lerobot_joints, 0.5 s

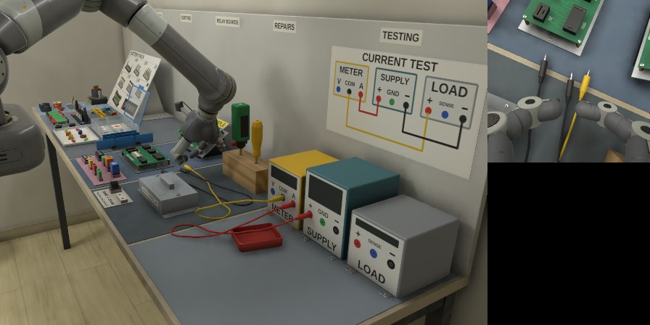R joints -39 63 -47 98 58 87 -92, 597 187 56, -9 51 -86, 95 30 8, 15, tips 0 -20 158, 30 125 157, 0 18 160, -30 124 157. Torso joints 829. Base. Camera 26 -950 509, 53 77 -35, 83 -56 0
{"j1.pos": -39.0, "j2.pos": 63.5, "j3.pos": -46.9, "j4.pos": 98.0, "j5.pos": 57.7, "j6.pos": 86.6, "j7.pos": -91.9, "grip.pos": 10, "thumb_x.pos": 0.0, "thumb_y.pos": -19.8, "thumb_z.pos": 157.7, "index_x.pos": 30.3, "index_y.pos": 124.9, "index_z.pos": 156.7, "middle_x.pos": 0.0, "middle_y.pos": 18.0, "middle_z.pos": 160.1, "ring_x.pos": -30.3, "ring_y.pos": 124.3, "ring_z.pos": 156.9, "t1.pos": 829.1, "forward.pos": 0.0, "left.pos": 0.0, "turn_left.pos": 0.0}

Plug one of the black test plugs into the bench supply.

{"j1.pos": -55.4, "j2.pos": 68.4, "j3.pos": -57.2, "j4.pos": 102.6, "j5.pos": 66.3, "j6.pos": 72.6, "j7.pos": -73.0, "grip.pos": 10, "thumb_x.pos": 0.0, "thumb_y.pos": -19.3, "thumb_z.pos": 157.9, "index_x.pos": 30.3, "index_y.pos": 125.2, "index_z.pos": 156.5, "middle_x.pos": 0.0, "middle_y.pos": 18.1, "middle_z.pos": 160.0, "ring_x.pos": -30.3, "ring_y.pos": 124.6, "ring_z.pos": 156.7, "t1.pos": 829.3, "forward.pos": 0.2, "left.pos": 0.0, "turn_left.pos": 0.0}
